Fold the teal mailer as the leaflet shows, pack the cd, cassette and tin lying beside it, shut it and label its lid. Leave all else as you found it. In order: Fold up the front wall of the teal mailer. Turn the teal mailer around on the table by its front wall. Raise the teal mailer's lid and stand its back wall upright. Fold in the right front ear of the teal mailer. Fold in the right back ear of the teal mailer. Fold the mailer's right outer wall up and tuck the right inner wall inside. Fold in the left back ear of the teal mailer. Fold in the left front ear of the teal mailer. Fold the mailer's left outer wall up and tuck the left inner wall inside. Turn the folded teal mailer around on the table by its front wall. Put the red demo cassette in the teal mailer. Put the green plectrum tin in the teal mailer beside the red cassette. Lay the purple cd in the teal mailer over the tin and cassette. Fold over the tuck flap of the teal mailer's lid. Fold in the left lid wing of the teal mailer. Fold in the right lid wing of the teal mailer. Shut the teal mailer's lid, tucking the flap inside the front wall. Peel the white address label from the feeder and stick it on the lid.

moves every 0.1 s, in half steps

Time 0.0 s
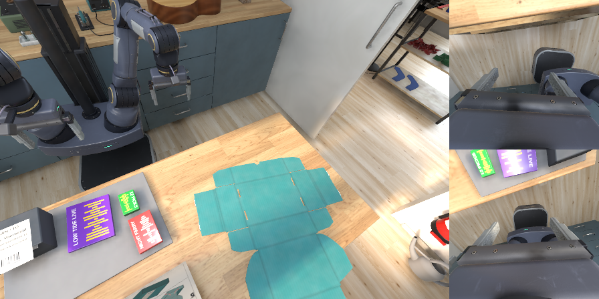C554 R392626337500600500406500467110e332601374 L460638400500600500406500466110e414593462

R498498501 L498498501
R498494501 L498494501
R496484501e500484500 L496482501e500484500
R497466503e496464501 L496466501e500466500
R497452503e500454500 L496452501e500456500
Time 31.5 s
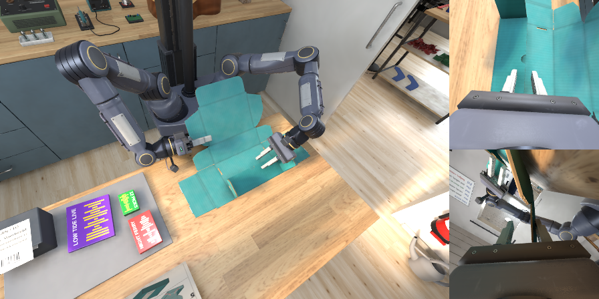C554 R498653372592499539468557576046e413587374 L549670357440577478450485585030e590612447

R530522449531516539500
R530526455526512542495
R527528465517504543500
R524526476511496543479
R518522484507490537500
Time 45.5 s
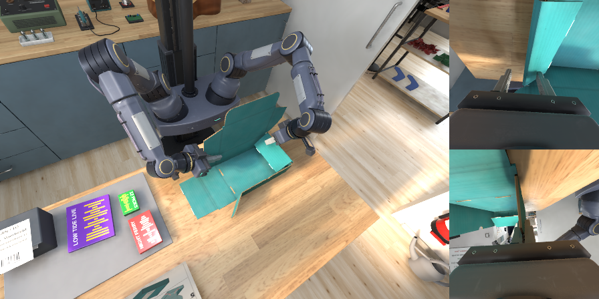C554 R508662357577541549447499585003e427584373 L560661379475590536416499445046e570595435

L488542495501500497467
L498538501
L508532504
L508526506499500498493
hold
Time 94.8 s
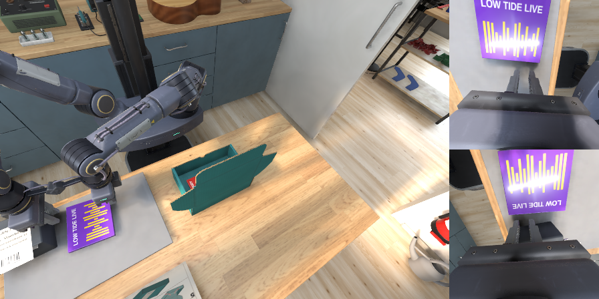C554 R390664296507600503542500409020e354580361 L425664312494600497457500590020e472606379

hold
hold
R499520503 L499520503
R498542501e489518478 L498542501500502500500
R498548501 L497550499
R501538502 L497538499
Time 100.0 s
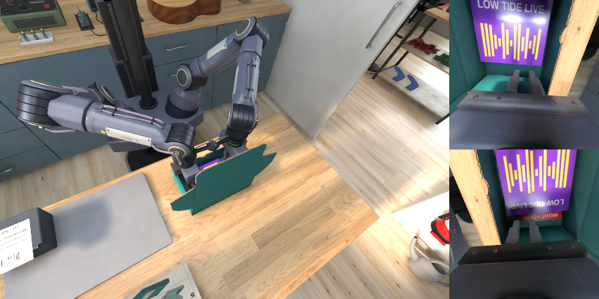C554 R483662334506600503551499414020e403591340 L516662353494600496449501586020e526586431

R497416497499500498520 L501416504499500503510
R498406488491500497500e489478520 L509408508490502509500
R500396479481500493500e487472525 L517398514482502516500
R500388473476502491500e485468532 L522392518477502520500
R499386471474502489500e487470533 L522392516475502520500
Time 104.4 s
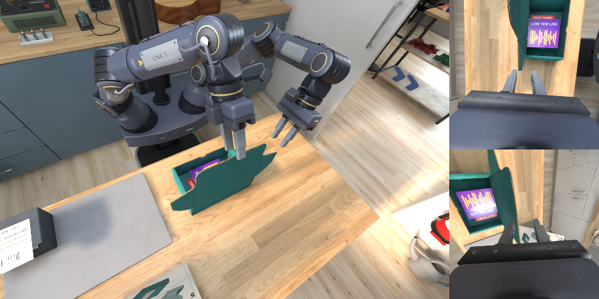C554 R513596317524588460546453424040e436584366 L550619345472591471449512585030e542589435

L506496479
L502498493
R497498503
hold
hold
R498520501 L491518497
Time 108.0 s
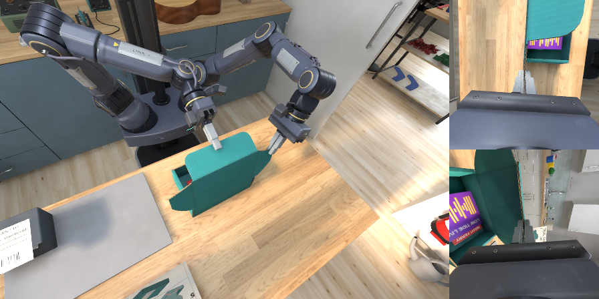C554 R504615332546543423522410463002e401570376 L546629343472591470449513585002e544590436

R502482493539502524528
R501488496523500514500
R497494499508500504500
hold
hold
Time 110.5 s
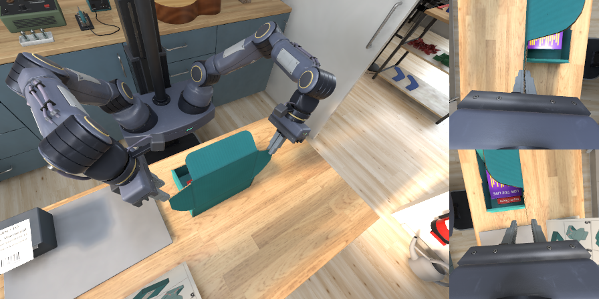C554 R473620302540591509547488413030e397585353 L546629343472591470450513586002e544590436

hold
R507518502497498499500
R515536502
R519546500497496497500
R519542500497496497470
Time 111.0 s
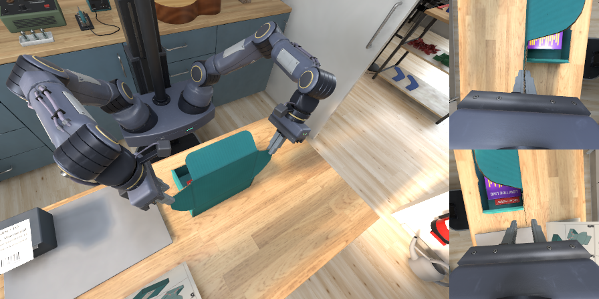C554 R476626302541591508549486414030e397586352 L546629343472591470450512586002e544590436

R511526503
R503508501
hold
hold
hold
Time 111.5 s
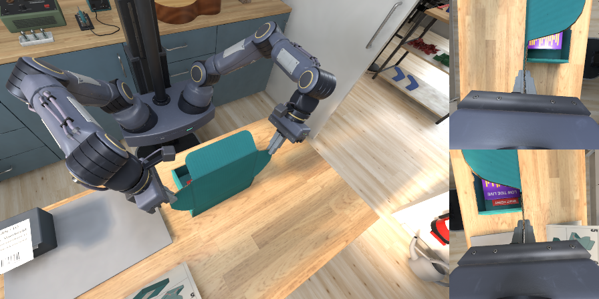C554 R477630302541591508550485414003e397586351 L545629343472591470450513586002e544590436

R499498503498504501500 L497500503500496500500
R497500511499520496500 L490502509496478501500
R494502521500536494500 L484504515494460502500
R493502525501546491500 L477506520493450504500
R496502526501548491500 L476506518493448504500
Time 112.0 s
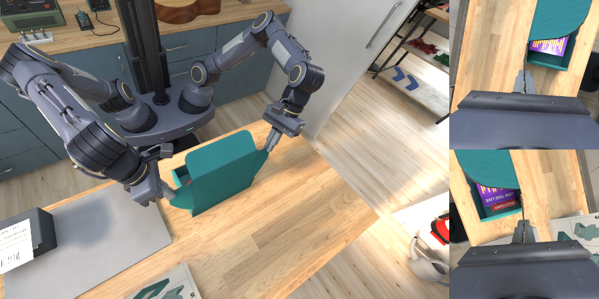C554 R476630305545589499529485405003e392581358 L543630346479590461431515571002e541584446

R498502526503550491500 L473506515493448504500
R500502527503550491500 L473506513491448505500
R503504529501550489500 L471506513492448507500
R503502530501550489500 L470506511492448507500
R505502530503550489500 L469506509492448507500
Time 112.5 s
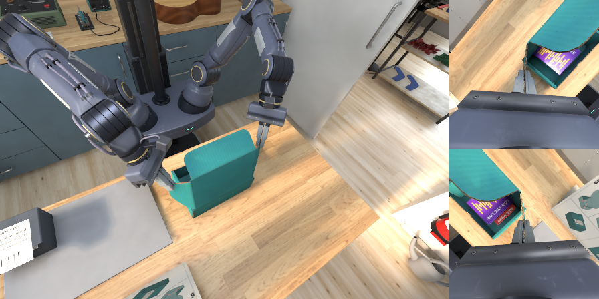C554 R475632311548585479483486403002e386573372 L538631350497585448406515529002e529574458

R507502529503548489500 L471506507492450507500
R509502529500548487500 L470506505490450509500
R510502526500548487500 L471506503490450509500
R512502526502548487500 L471506503490450507500
R512502526502548485500 L471508503488452508500
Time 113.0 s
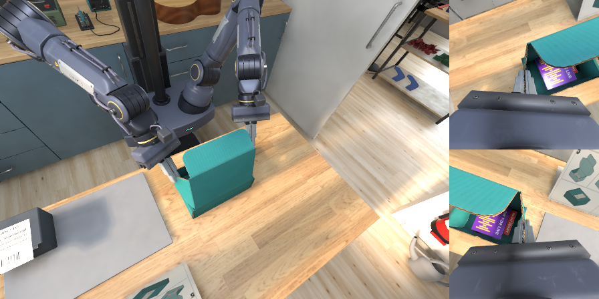C554 R477633317542581460440491420002e386569380 L531632351518581444402509482002e521570461

R513504527499548484500 L470508503486452509500
R513508527499546482500 L470512503481452508500
R508514527491540478500 L473518506478458503500
R502520527484532476500 L474524510472466496500
R494526529478520475500 L478530517468478491500
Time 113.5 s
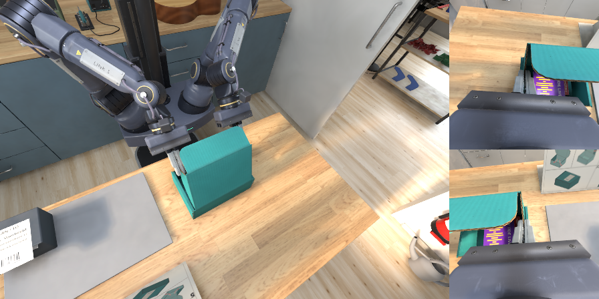C554 R479636323537570439414501449002e388568384 L524636352539570440417500445002e517568459

R490530528473512475500 L480534523467488487522
R493520523480504483500 L485524519476496491500
L492512509
hold
hold
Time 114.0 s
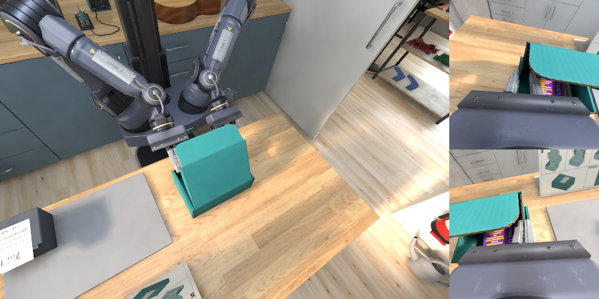C554 R478641327541556428412504453002e389567385 L521641355547556431419495441024e516568458

hold
L499496504
L503486524504504501500
L509472550509512501500
L526470557513516507500
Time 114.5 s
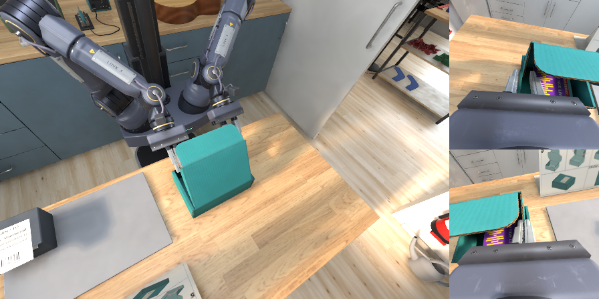C554 R478641327541557428412505453002e389567386 L522638359544558432417497444024e515567467

L547478550517516514540
L556488533517514520540
L555492516516514524540
L552496505517516528540
L549498495521516533540
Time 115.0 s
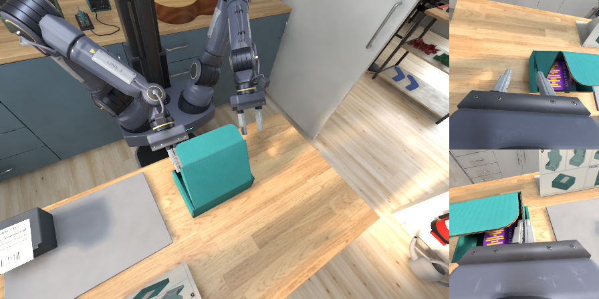C554 R478641328541557428412504453002e389567385 L536635367522574437412488454062e511568478

L543500483523518541538
L527504465522518545500
L511506448519514548500
L493508435519510548500e566530396
L478512423519506548500
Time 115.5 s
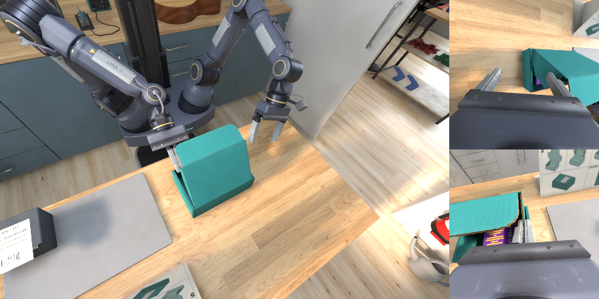C554 R478641328541557428412504453002e389567385 L542636356482586452417460461100e524571456

L469514422518504545500
L460518424516504539500
L443526430511504530500
L433534439508502519500
L434544456504502507500
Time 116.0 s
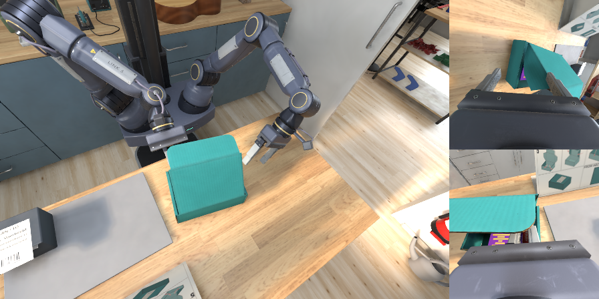C554 R476641327538556427410504456016e389567385 L533641338453580463432440457099e534583433

L441552472
L457556488
R501498502 L475542499
R496500499500502500500 L502490499500500500500
L505478496
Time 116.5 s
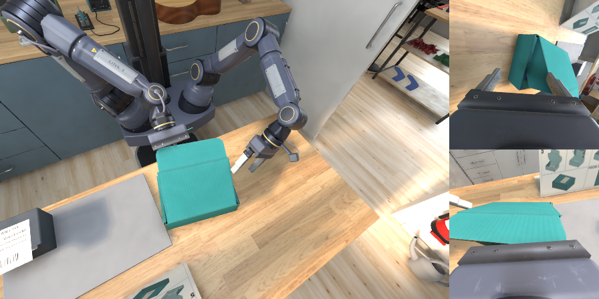C554 R478641328540556428411504454000e389567385 L527647335449578463434437458100e535585430

hold
hold
hold
hold
R481478533
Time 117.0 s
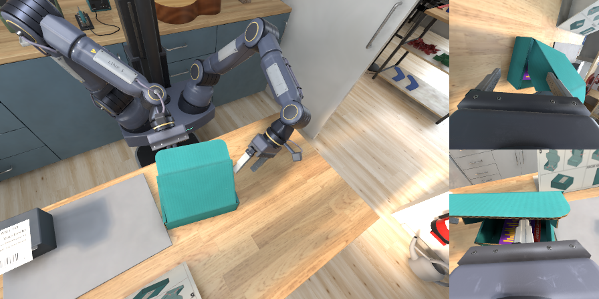C554 R478641328540556427411504455000e389567385 L528646335450578463434438458100e534584430

R463454564
R457440576503500501500
R464440566508504504500
R476438549515508508500
R489438533523512512500
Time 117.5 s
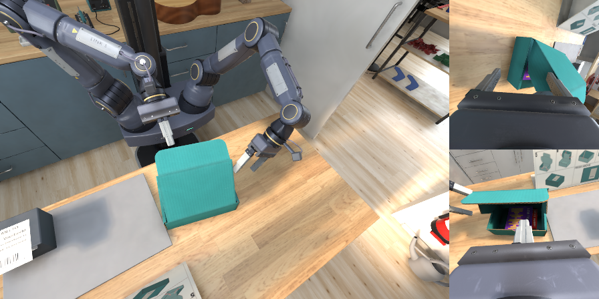C554 R469627343537561429410504457000e374568396 L528646335450578463434438458100e534584430

R507446510530514516500
R524456489533516517500
R539470465528512515500
R546482452521508512500
R542496453513506509500
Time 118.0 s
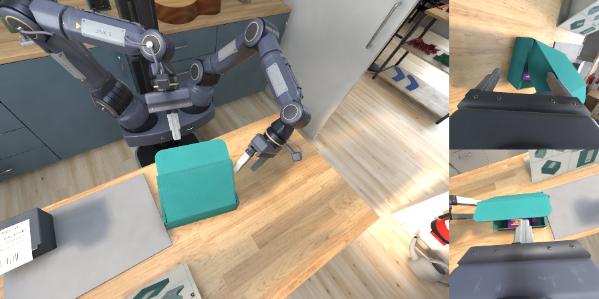C554 R477617339520580444405501468000e388567388 L528646335450578463434438458100e534584430

R535508464508504506500
R524518482
R513528500
R506532513
R505532515 L500496500
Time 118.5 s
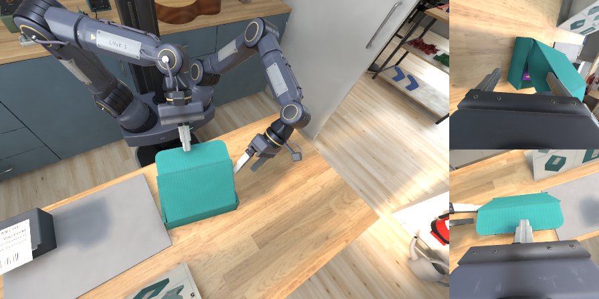C554 R483622335517583447405500470000e397567383 L528646335450578463434438458100e534584430

R501520510 L517480486
L533462471501500497500
L526458456501506496500
L501466448502514493500
L473482448503524491500
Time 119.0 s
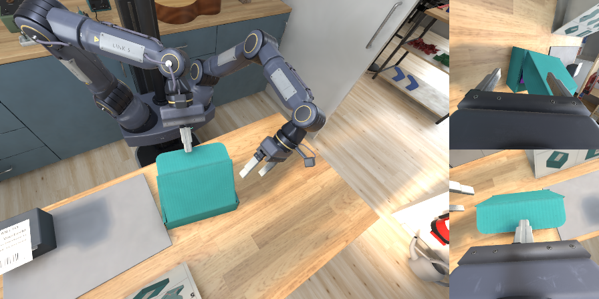C554 R483625336517583446405500470000e397567383 L532638326450580467430441461100e534591419

L456498453505530488500
L444510461506534486500
L434518468504532486500
L428524476503524491500
L432524483503514495500
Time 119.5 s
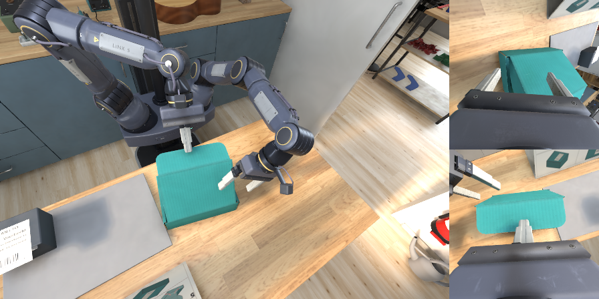C554 R483625336517583447405500470000e397567383 L517642316453587484416450479100e524602400

L453518491
L474510498500502500500
L492502500
hold
hold
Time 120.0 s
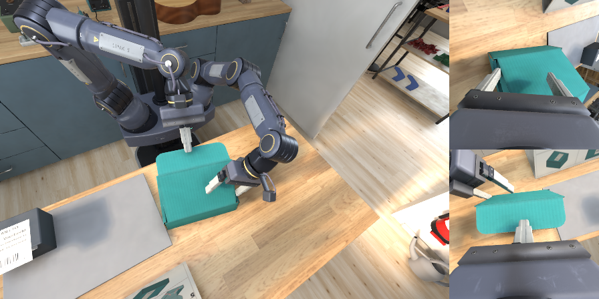C554 R483625336517583447405500470000e397567383 L511644314453587486415451481100e521602399

hold
hold
hold
R503498501 L501498504
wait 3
R500504508 L498518507
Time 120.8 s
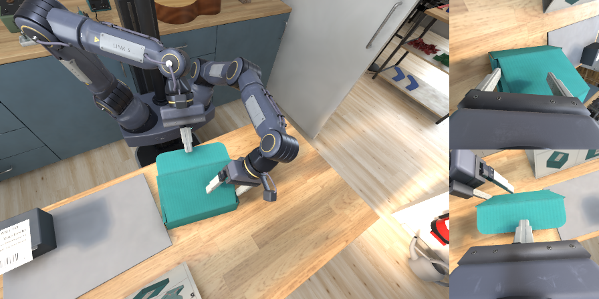C554 R483625336517583447405500470000e397567383 L511644314453587486415451481100e521601399

R502510514500498500500 L495538512498500501500
R505512515 L496540514
R503510516 L495530512
R503510516 L496520508
R503512516502498499500 L496520508
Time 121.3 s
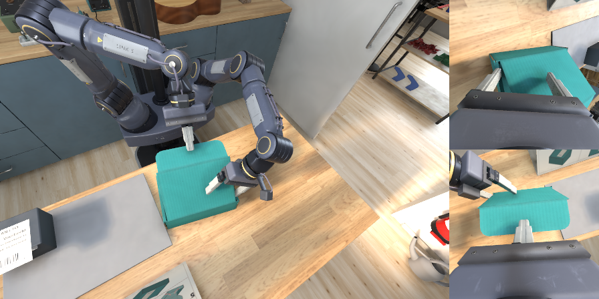C554 R484627339517583447405500469000e398567383 L510650316453587484415451482098e524598403

R505512515
R504510513500498500500
R503506510
hold
hold
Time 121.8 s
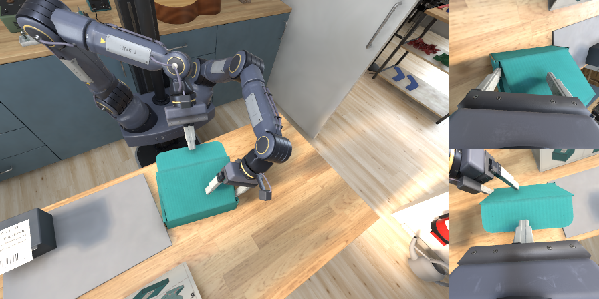C554 R485630342518583447405500468000e398567383 L510651316454587484414452483098e523598403

hold
R499522498 L494520508506502500500
R498546494500498500500 L492520509507506496500
R500560487 L493522511507508496500
R504556484 L493522511506510494500
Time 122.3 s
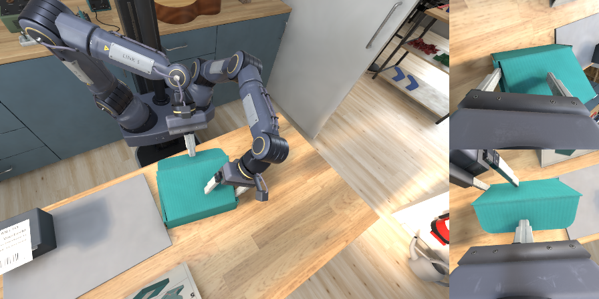C554 R485639340519583448406500467000e400567382 L510651316458590486411457485099e522598402

R504556484 L491524511507510489500
R502554487 L489528512508512485500
R499548496 L489530512507512481500
R497542505 L487530512508512479500
R498526507 L488526510505508484500
